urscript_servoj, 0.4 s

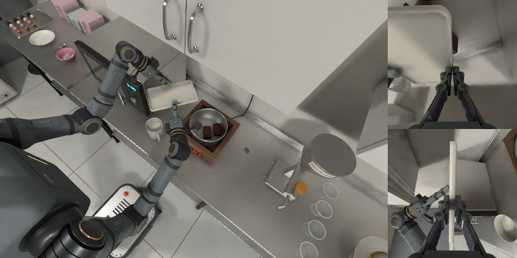R joints 11 1 114 54 -59 43, 602 -64 1200, 71 69 -15, -4 -17 -98, 10. L joints 49 -10 81 18 -99 -22, 682 49 1202, 44 -45 -77, 61 79 -12, 3. Torso joints 841. Camera 262 -368 1860, 40 23 -89, 60 -79 7
servoj([0.1850, 0.0220, 1.9905, 0.9402, -1.0374, 0.7556]) # right
rq_move(230) # right
servoj([0.8612, -0.1698, 1.4134, 0.3137, -1.7211, -0.3800]) # left
rq_move(249) # left
set_torso([0.841])

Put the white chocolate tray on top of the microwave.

servoj([0.1866, 0.0187, 1.9890, 0.9353, -1.0388, 0.7485]) # right
rq_move(187) # right
servoj([0.8608, -0.1709, 1.4143, 0.3140, -1.7223, -0.3797]) # left
rq_move(254) # left
